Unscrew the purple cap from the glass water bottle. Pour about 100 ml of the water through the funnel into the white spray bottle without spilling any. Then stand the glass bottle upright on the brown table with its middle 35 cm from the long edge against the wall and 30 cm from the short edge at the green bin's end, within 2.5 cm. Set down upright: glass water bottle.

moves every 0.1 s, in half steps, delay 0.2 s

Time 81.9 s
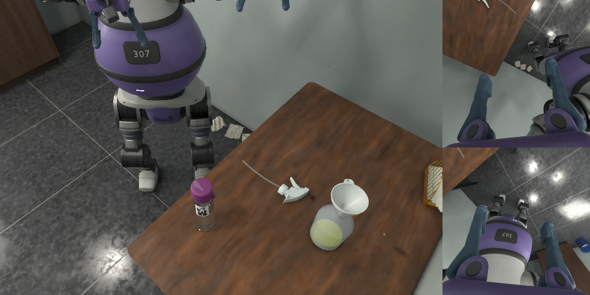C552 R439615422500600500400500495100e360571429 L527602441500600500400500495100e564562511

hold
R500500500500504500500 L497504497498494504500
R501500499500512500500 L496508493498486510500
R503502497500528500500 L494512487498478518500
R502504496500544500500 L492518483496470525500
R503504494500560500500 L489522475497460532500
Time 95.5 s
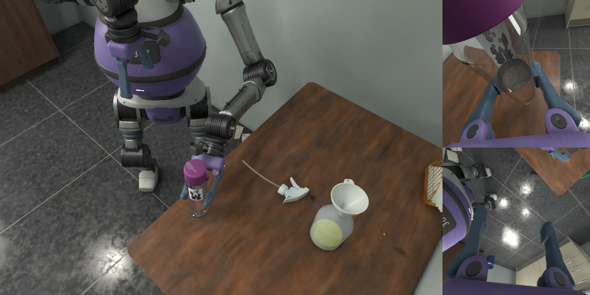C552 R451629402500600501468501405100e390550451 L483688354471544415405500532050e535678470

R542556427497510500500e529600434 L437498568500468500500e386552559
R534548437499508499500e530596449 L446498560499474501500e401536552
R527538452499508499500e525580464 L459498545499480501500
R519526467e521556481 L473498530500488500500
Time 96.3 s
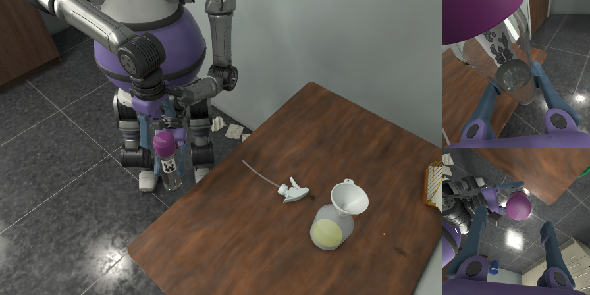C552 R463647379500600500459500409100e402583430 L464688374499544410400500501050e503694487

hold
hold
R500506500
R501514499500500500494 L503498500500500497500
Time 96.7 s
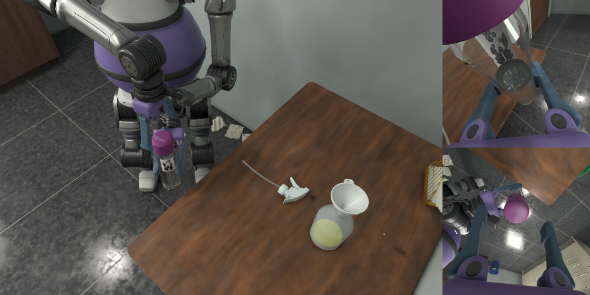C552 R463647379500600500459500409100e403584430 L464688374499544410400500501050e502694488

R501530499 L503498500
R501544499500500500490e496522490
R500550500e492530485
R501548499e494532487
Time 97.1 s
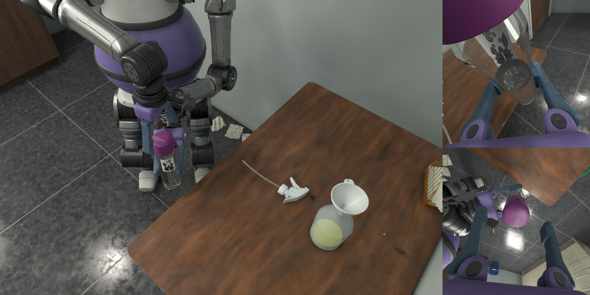C552 R464652379500600500459500409092e403586430 L464688374500544410400501501050e502694488

R503536500e495526491
R501520499e500512497
R500508500e500504500
R500502500500500500497
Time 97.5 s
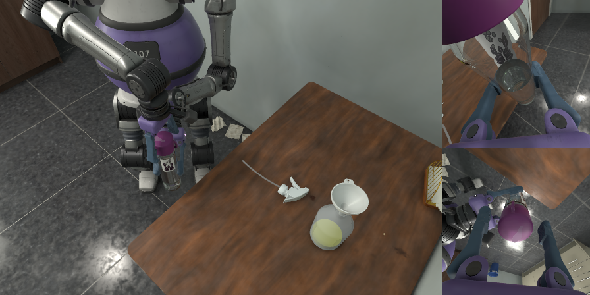C552 R464661378500600500459500409090e402592427 L464688374500544410400501501050e502694488

hold
R500500500500500500460
R500500503500500500460
R501498501500500500460
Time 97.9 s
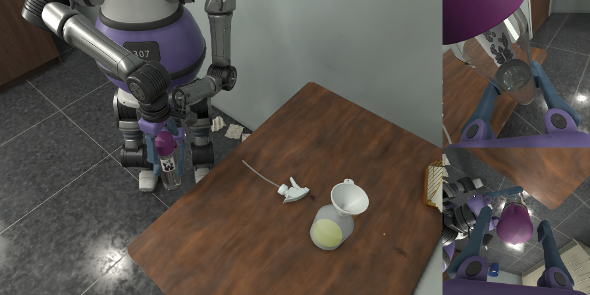C552 R464662378500600500459500409083e402593427 L464688374500544410400501501050e502694488

R499498499499500499460
R499500499499496499490
R499498499499470501490 L500498503500504500500
R500498500499438501490 L499498501500508503500
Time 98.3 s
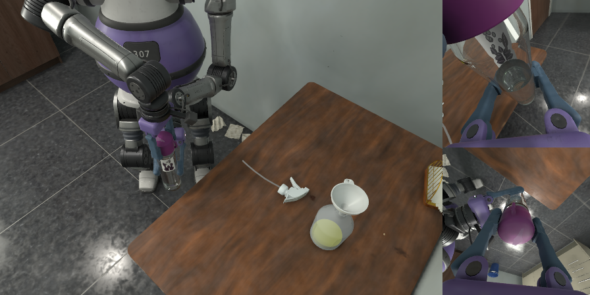C552 R464662378500600500459501409054e402593427 L464688374500544410400502501050e502694487

R499500499500410500500 L497500503500514503500
R499500499499390499500 L497500503500518500500
R499500499499386499500 L497500503500518500500
R499498499497390500500 L497498503499514501500
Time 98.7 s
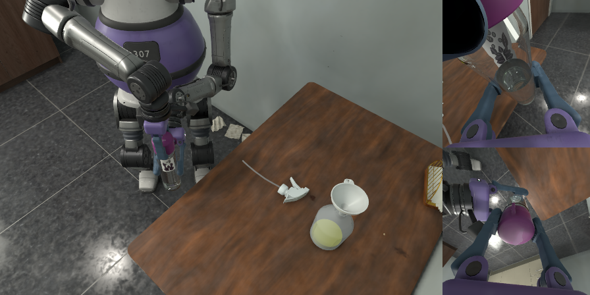C552 R464662379500600501506501400054e402594426 L464688374498544410400501503050e502694488

R499498499497394500500 L500498503499512501500
R499500499499394499500 L500500503500512500500
R499500499500394500500 L498500504500512500500
R500500497499394501500 L497498503499512501500
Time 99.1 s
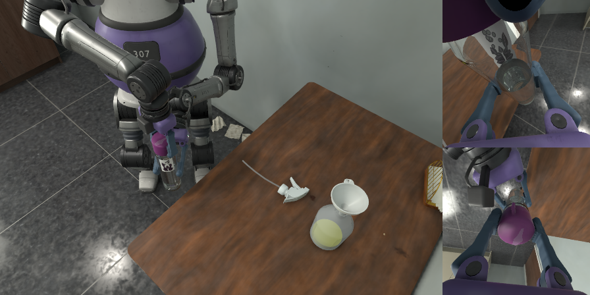C552 R464662379500600500578500438054e400596425 L463688374489544411401501513050e509693487

R500498497497392500500 L499498501499512501500
R499498499499392499500 L500498503499514499500
R499500499499394499500 L498500504500514500500
R499500499500394500500 L497500503499514501500
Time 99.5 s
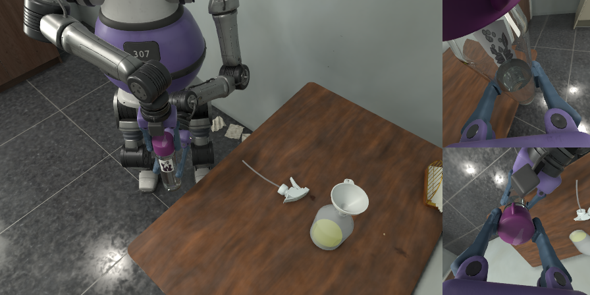C552 R464662379500600500599500514054e399598425 L463688374481544412402501522050e514692486

R500498500499394501500 L497498503499516501500
R500498500499394499500 L498498504499516499500
R500500500500392500500e499500501 L498500504499514499500
R499500499499394501500 L497500503500514500500
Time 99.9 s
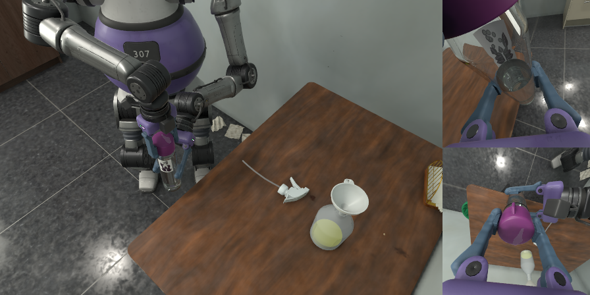C552 R464662379500600500558500581054e398600424 L463688374471544415405501532050e521690484

R501498499499394501500 L497498503500514500500
R501500499500394500500 L500500503500514500500
R500500500499392499500 L497500503499514499500
R500498500497392500500 L497498503499512499500
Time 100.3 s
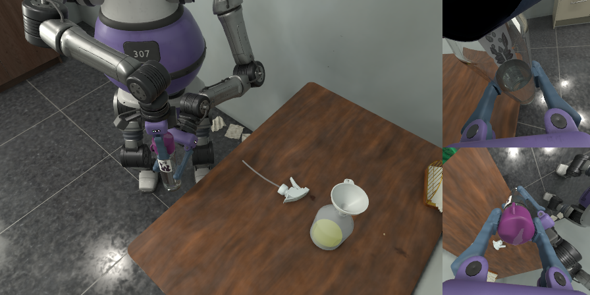C552 R464662378500600501482499598054e398601424 L462689374462544418409500542050e527687482

R500498500499394501500 L498498504500512500500
R501498499500394500500 L500500503500512500500
R501500499499394499500 L500502503500512500500
R499498499499392499500 L499502501500510500500
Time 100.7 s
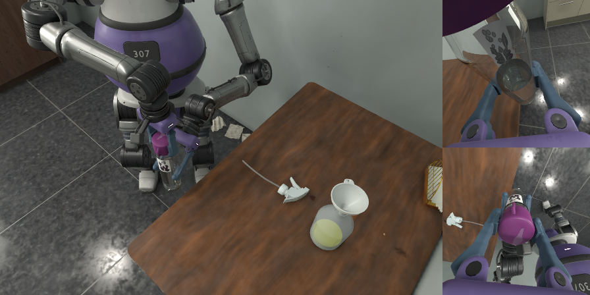C552 R464662379500600501416499554054e398602423 L462689375455544422414501550050e533684480

R500498500499392499500 L499504501500510500500
R500498500499396499500 L500506503500508500500
R500496500500408500500 L501508501500508500500
R500494500499424501500 L501508501
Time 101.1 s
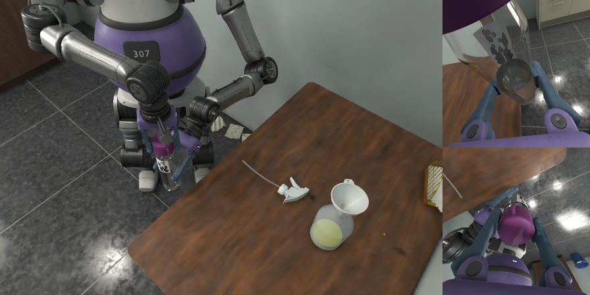C552 R464662378500600501403500476054e398604423 L461690375449544426418501557050e538681478

R500494500500456500500 L501508501500504500500
R500498503500486500500
R499502501500498500500
R500500500
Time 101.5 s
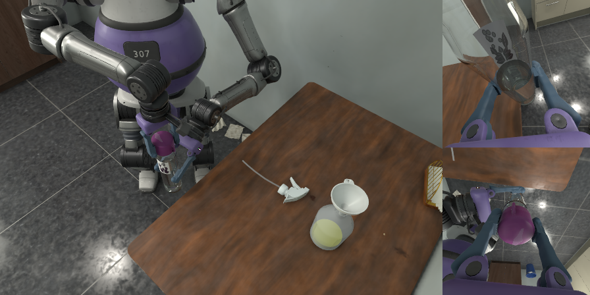C552 R464662378500600500423500436054e398604423 L461691375446544428420501560050e540679477

R500500500
hold
hold
L499496501
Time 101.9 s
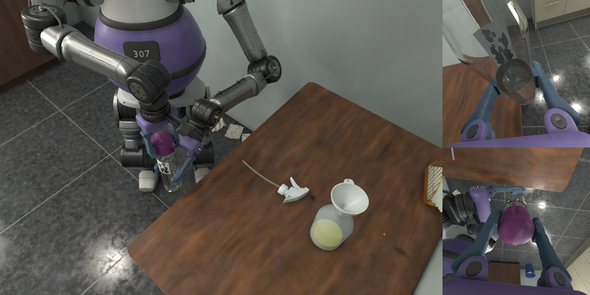C552 R464662378500600500423500436054e398604423 L462691375446544428420501560050e540679477

hold
hold
hold
R500480500
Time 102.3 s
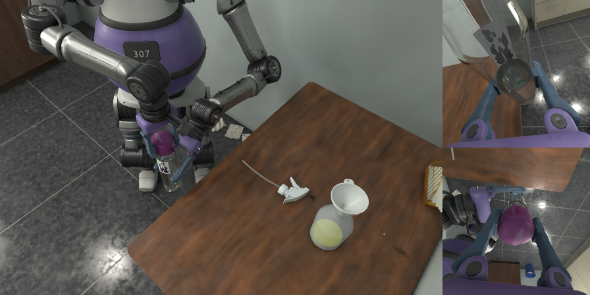C552 R464662378500600500423500436054e397605423 L461691375446544428420501560050e540679477

R500458500499500499500
R500440497494502497500
R498432486489504494500 L501496501
R495448456485506489500 L508492503
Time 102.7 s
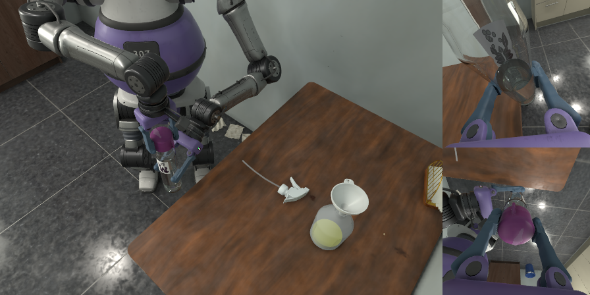C552 R464656378501600499423500436054e397602423 L461691375446544428420501560050e540679477

R494472427479506486500 L517488504
R493498412477508486500 L535480506
R490518412475508485500 L552468507501498501500
R492546429477508483500 L565462509508498512500
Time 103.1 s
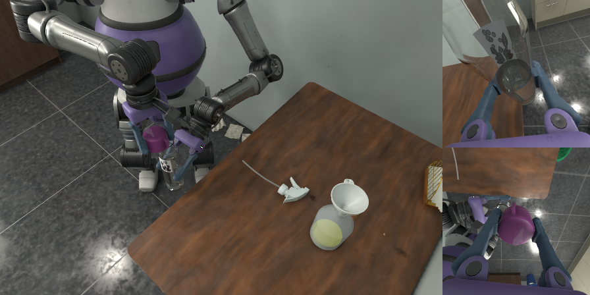C552 R463646366509599486420498439054e395597423 L464689376446544428420501560050e542678478

R494568446477508483500 L570458509516498521500
R499584466477506483500e453532483 L576458507520498525500
R501590483477506483500 L578458505520498528500
R500590494478508482500 L578460503520498528500
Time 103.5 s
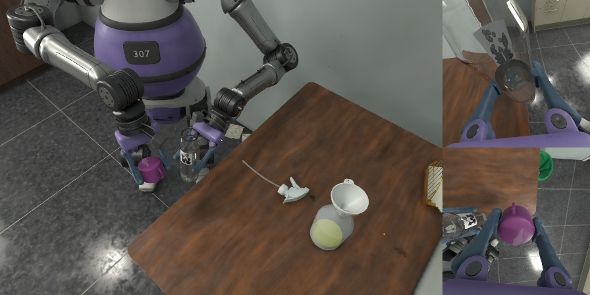C552 R462658352519593469417498445054e391603421 L479681378443544431420487558050e554670481

R502590496481506482500 L582462499518498526500
R500590494485506486500 L582464496520498528500
R499592496492506491500 L583468493520498528500
R500590497497506494500 L581470489520500528500
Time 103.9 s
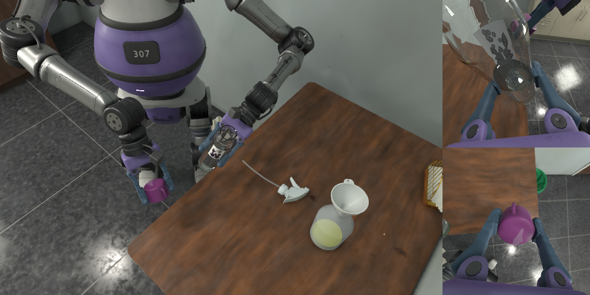C552 R462678350528584454414501449054e382611418 L496673378435541436424463553050e565658485

R500590497500506494500 L581472486520500528500
R499590496502506496500 L580476482518498529500
R499588496502506496500 L579480477518498529500
R499580496 L579484472520498528500
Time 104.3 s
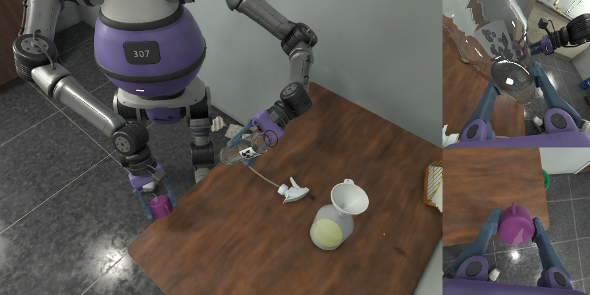C552 R462698349530582451412504453054e383623419 L515666375427535442434440546050e568655487

R499568499500502500500 L581486467520498528500
R499550499500502500500 L577492463518498526500
R499536499 L574496460518498526500
R499526499 L566498462517498522500
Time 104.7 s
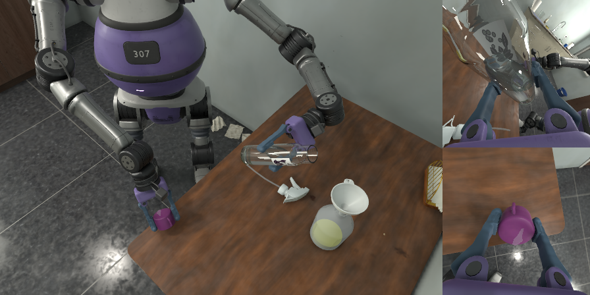C552 R462715348530582451411506455054e389635423 L533663369421526445450421535050e565655479

R500516500500500500531 L551500467513498518500
R500508500 L534502478511498512500
L519502485507498507500
L509500492504500504500
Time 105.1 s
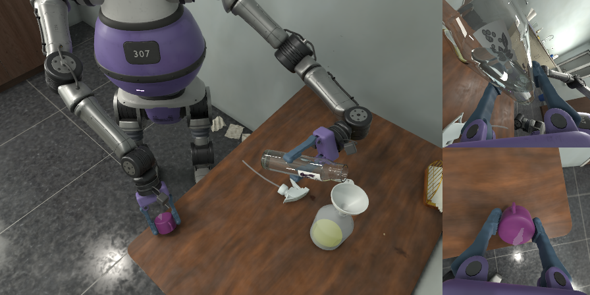C552 R462720348530582451411506456060e393640425 L546663361417519448464410525050e559651465

L506498495
hold
hold
hold
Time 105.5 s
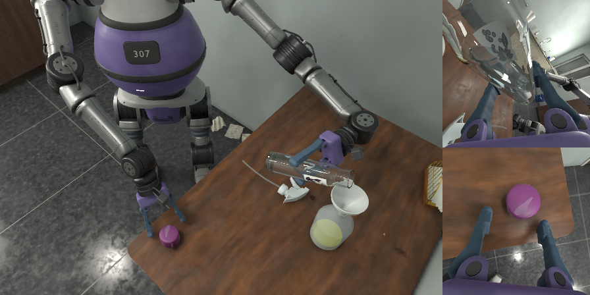C552 R462720348530582451411506456085e393641426 L548663359417518448466409523050e557648459

hold
hold
L501500501501500501500
hold
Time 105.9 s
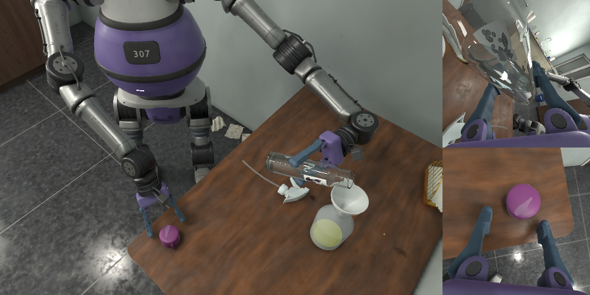C552 R462720348530582451411506456085e393641426 L548663359417518448466409523050e557648459

hold
hold
R497494503 L499494501505500509500
R495488507 L497492503512500519500
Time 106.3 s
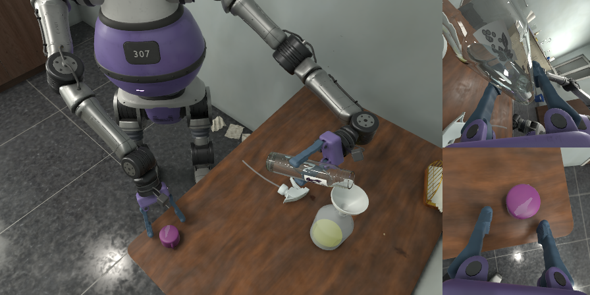C552 R462720348530582451411506456085e393641426 L548664359417518448467408522050e557648459

R492478512 L496492504514500522500
R489468518 L497492503515500519500
R486454521 L499490501512500516500
R486444523 L500488500509500516500
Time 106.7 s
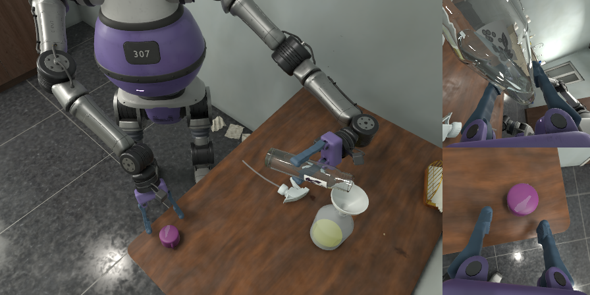C552 R460717350530582451411506456085e389638424 L548663360415511449479403514050e556648458

R488440519 L500490500509500513500
R491440514 L500492500507500510500
R495446510 L500492500
R497456506 L500494500501498501500
